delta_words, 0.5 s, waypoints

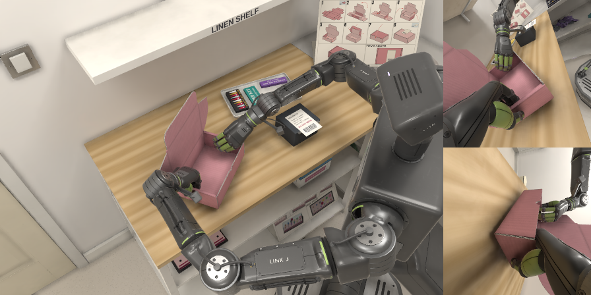R -50 1022 871, -63 71 32, -43 2 -90, 6, tips 14 40 123, 21 60 125, 5 62 124, -12 62 121, -27 68 109. L -147 1002 655, 3 100 5, -44 6 -90, 5, tips 16 -39 124, 21 -59 125, 4 -59 125, -12 -58 121, -28 -57 109. Base. Camera 1846, -4 77 64, 100 6 0

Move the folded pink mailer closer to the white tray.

R down 14 tipaway 0 close 5t501507498i500494498m500497499r501497499l500501500 L down 13 near 1 tipaway 0 close 5t502490497i500507498m500503499r500501500l501502500 B500500500
